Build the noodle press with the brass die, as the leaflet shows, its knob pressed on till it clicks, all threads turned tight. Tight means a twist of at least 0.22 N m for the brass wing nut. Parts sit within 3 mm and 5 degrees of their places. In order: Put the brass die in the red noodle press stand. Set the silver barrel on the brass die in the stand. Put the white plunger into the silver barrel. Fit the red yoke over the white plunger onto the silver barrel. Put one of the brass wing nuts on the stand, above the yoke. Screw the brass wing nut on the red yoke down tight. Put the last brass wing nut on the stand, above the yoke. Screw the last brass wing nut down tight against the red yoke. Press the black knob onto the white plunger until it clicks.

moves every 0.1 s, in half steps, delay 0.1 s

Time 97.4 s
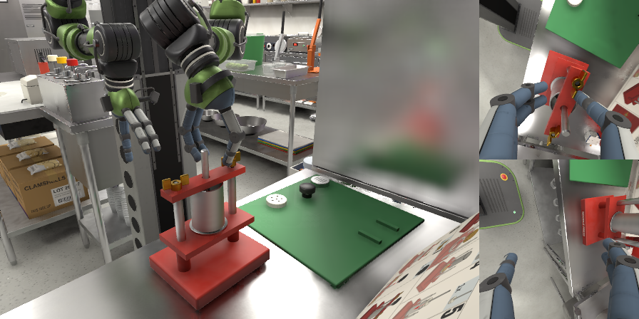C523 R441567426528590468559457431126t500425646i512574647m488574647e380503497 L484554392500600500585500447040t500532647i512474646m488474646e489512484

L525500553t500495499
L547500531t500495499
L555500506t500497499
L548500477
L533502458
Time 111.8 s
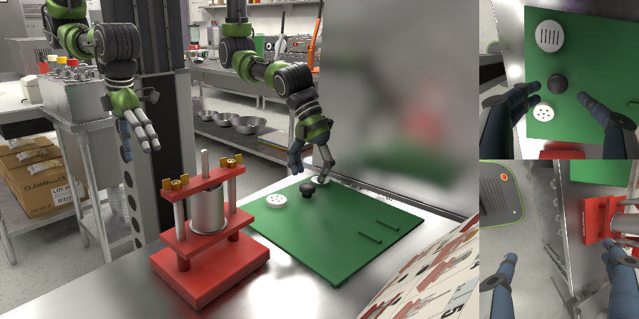C523 R441566426528590467559457431126t500425646i512574647m488574647e380503497 L542591441500600500564500423055t500536646i512464647m488464646e497523533

L499544502t500495500i500504500m500503500
L500532500t500498500i500502500m500502500
L499518502t500494499i500505500m500505500
Lt500501500i500501500m500501500
Li500499500
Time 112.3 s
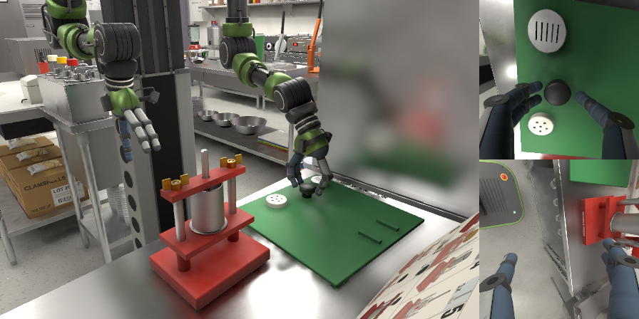C523 R441566426528590467559457431126t500425646i512574647m488574647e380503497 L542598442500600500564500423047t500532645i512468647m488468647e497523532

Lt500496500i500504500m500504500
Lt500495500i500505500m500505500
Lt500495500i500505500m500505500
Lt500495500i500505500m500505500
Lt500495500i500505500m500505500
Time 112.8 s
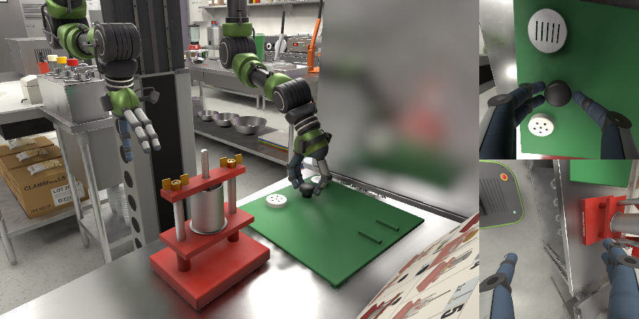C523 R441566426528590467559457431126t500425646i512574647m488574647e380503497 L542598442500600500564500423039t500529645i512472647m488472647e497523532

Lt500495500i500505500m500505500
Lt500501500i500501500m500505500
Lt500494498i500505498m500504499
Lt500488496i500509497m500508497
Lt500482494i500512496m500511496
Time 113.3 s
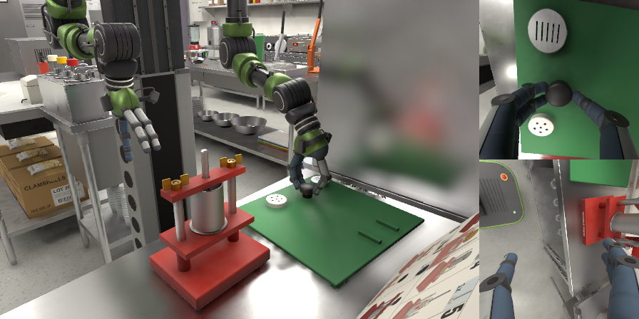C523 R441566426528590467559457431126t500425646i512574647m488574647e380503497 L542598442500600500564500423033t500525645i512475646m488476646e497523532

Li500512497
hold
hold
L498480499i500513496
L496460495
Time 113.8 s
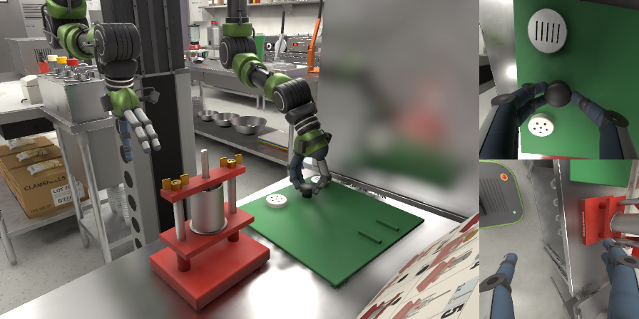C523 R441566426528590467559457431126t500425646i512574647m488574647e380503497 L542597442500600500564500423032t500524645i512475646m488476646e497523532

L481438479
L464426461
L446418443500498500500
L437416434
L433416428500496500500
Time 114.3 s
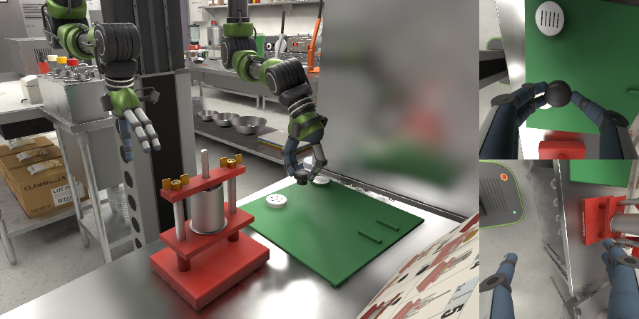C523 R441566426528590467559457431126t500425646i512574647m488574647e379503497 L534582433500600500565500424032t500524645i512475646m488476646e499523530

L433416428
L433416428
L433416428500498500500
L432416427
L432418427500496500500
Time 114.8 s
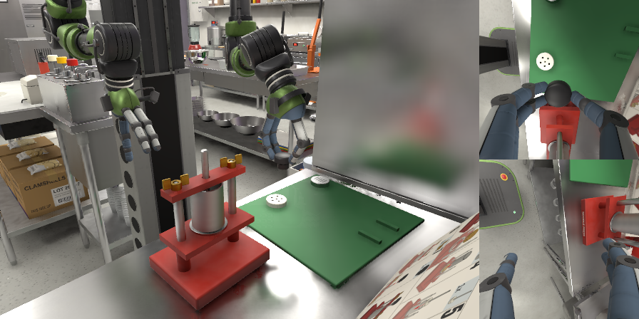C523 R441566426528590467559457431126t500425646i512574647m488574647e379503497 L518563415501600499566499425032t500524645i512475646m488476646e500522515

L432420427
L432420427501496503500
L430422426
L428424425
L426428424500498500500
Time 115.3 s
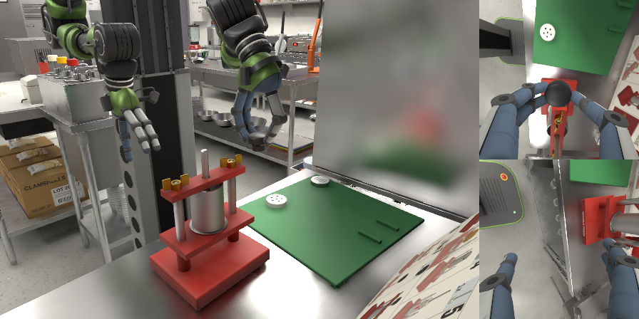C523 R441567426528590467559457431126t500425646i512574647m488574647e379503497 L503546399500600500568500427032t500524645i512475646m488476646e497518496

L427430423500496500500
L424438421
L424450421
L432472431
L447492446
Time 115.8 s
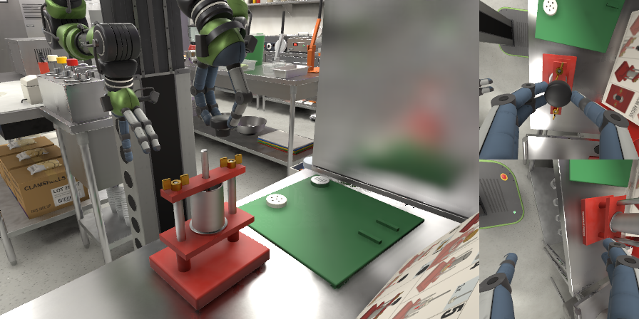C523 R441567426528590468559457431126t500425646i512574647m488574647e379503497 L487535382500600501569500428032t500524645i512475646m488476646e490507476

L467508468
L483514485
L495512497
L499506502
hold
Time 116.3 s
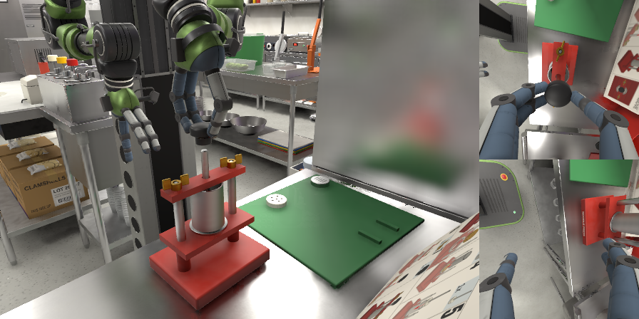C523 R441567426528590468559457431126t500425646i512574647m488574647e379503497 L484538378500600500569500428032t500524645i512475646m488476646e488505473

hold
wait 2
Lt500485495m500512496
L502498505
hold
hold
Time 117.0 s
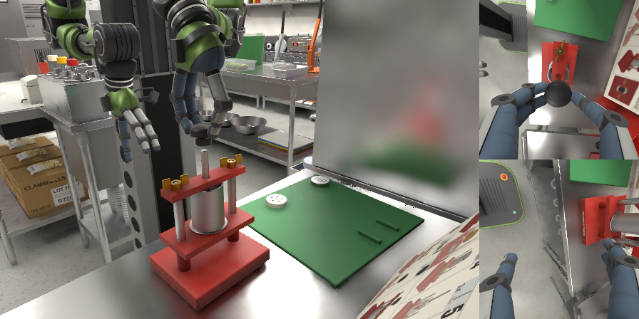C523 R441567426528590468559457431126t500425646i512574647m488574647e379503497 L484538378500600500569500428032t500525645i512475646m488476646e488505473

L500498504
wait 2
L500500504
L501504503
L501508503
L501512503
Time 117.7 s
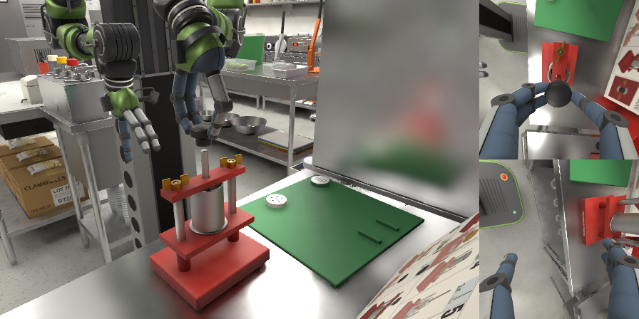C523 R441567426528590468559457431126t500425646i512574647m488574647e379503497 L484539378500600500569500428032t500525645i512475646m488476646e488505473

L500512504
L500512504
L501510503
L501510503
L501510503
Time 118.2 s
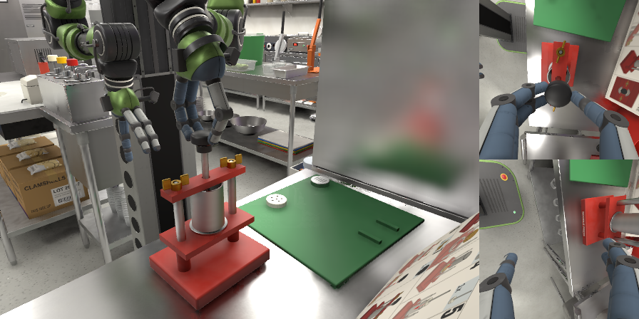C523 R441567426528590468559457431126t500425646i512574647m488574647e379503497 L484542379500600500569500428032t500525645i512475646m488476646e488505474

L501510503
L501508503
hold
hold
hold
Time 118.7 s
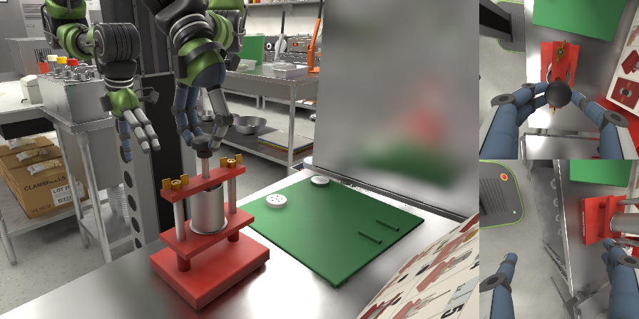C523 R441567426528590468559457431126t500425646i512574647m488574647e380503497 L484543378500600500569500428032t500524645i512475646m488476646e488506474

L500500504t500481494i500516495m500516495
L500504504t500469486i500526490m500525490
L500508504t500463480i500532486m500531486
L501512503t500463480
L500516504
L500520504
L502524505
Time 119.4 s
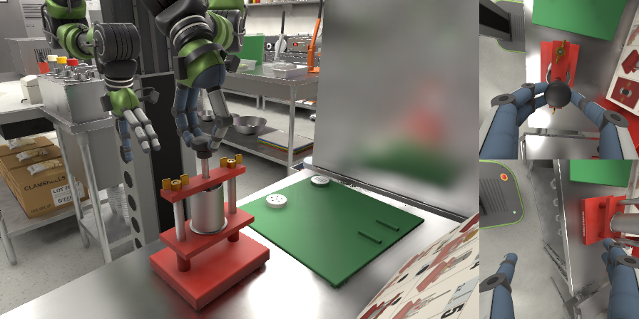C523 R441566426528590467559457431126t500425646i512574647m488574647e380503497 L484544378500600499569500428030t500523644i512476646m488476646e488506474

L502528505501500498500
L502532505
L500534504
L502538505
L503542504
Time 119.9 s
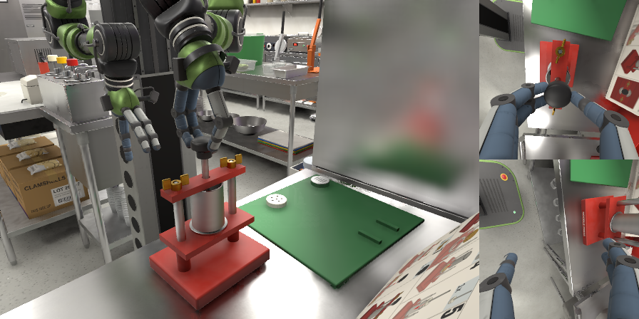C523 R441566427528590467559457431126t500425646i512574647m488574647e380503497 L484544378500600499569499428030t500523644i512476645m488476645e488506474

L502502496500500500500
hold
L502502496
hold
hold
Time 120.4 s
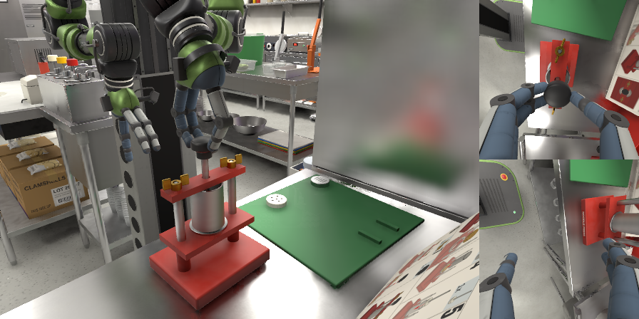C523 R441567426528590468559457431126t500425646i512574647m488574647e380503497 L484544378500600499569500428030t500523643i512475645m488476645e488506474

hold
L502500501500500500500
hold
hold
hold
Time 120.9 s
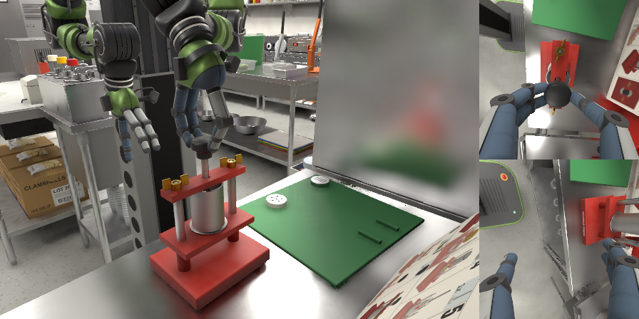C523 R441566426528590467559457431126t500425646i512574647m488574647e380503497 L484544378500600500569500428030t500523643i512475646m488476645e488506474

Lt500468484i500528490m500527490
Lt500486495i500512497m500512497
Lt500501500i500499500m500499500
Lt500502500i500499500m500499500
Lt500502500i500498500m500498500
Lt500503500i500497500m500497500
Lt500509501i500493500m500492500
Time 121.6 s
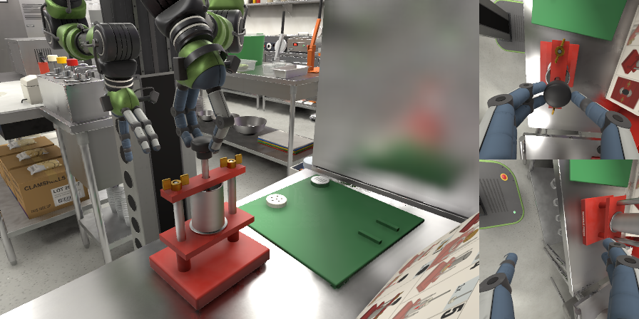C523 R441567426528590468559457431126t500425646i512574647m488574647e380503497 L484544378500600500569500428039t500527644i512471646m488472646e488506474

R501500503 Li500492500m500491500
Lt500507501i500494500m500494500
L500498504i500498501m500498501
Lt500502501
hold
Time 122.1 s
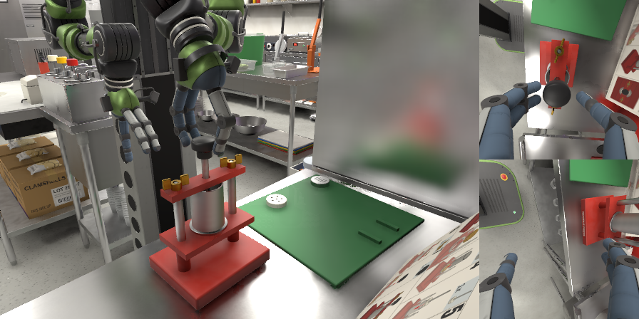C523 R441567426528590468559457431126t500425646i512574647m488574647e379503497 L484544378500600499569500428054t500536645i512465647m488465647e488506474

hold
L500484500
L502466501
L503446511
L504438527
L508444560
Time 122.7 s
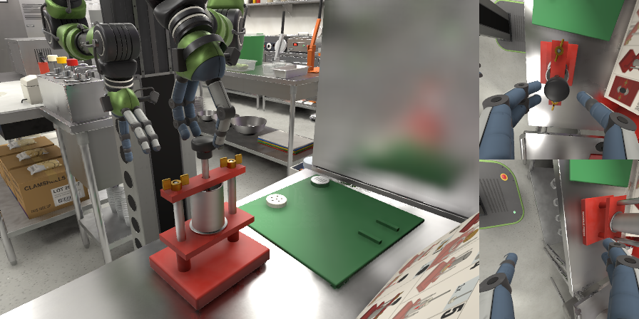C523 R441567426528590468559457431126t500425646i512574647m488574647e379503497 L484537379500600499569499428054t500536646i512465647m488465647e488505474

L508458590
L511476611
L512490618
L512500609
L510504595
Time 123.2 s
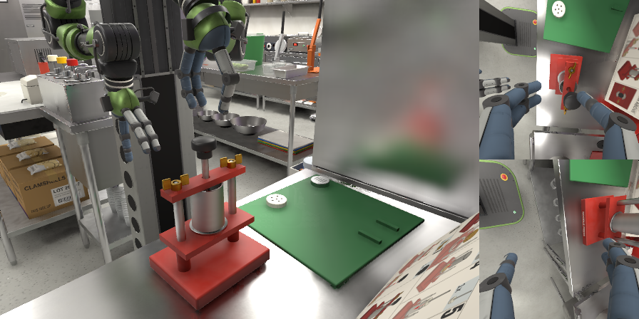C523 R441567426528590468559457431126t500425646i512574647m488574647e379503497 L486531400500600499569499428054t500536646i512465647m488465647e491515489

L508504569
L503504547
L502502523
L501502512
hold
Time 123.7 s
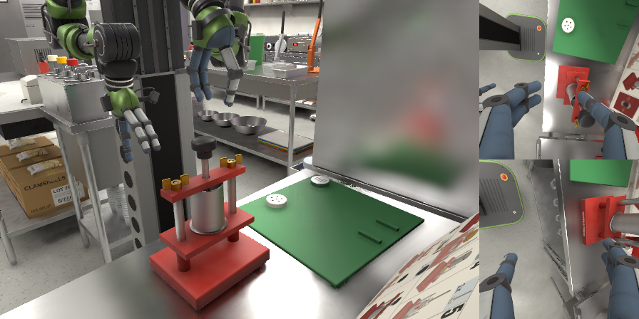C523 R441567426528590467559457431126t500425646i512574647m488574647e379503497 L487532410500600499569499428054t500536646i512465647m488465647e492518497

hold
hold
hold
hold
hold
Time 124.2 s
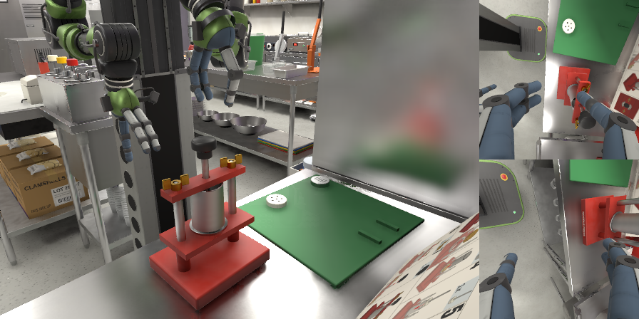C523 R441567426528590467559457431126t500425646i512574647m488574647e379503497 L487532410500600499569500428054t500536646i512465647m488465647e492518497

hold
hold
hold
hold
hold
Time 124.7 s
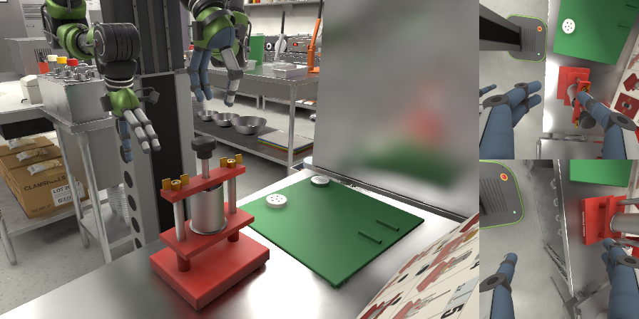C523 R441567426528590467559457431126t500425646i512574647m488574647e379503497 L487532410500600499569500428054t500536646i512465647m488465647e492518497

done
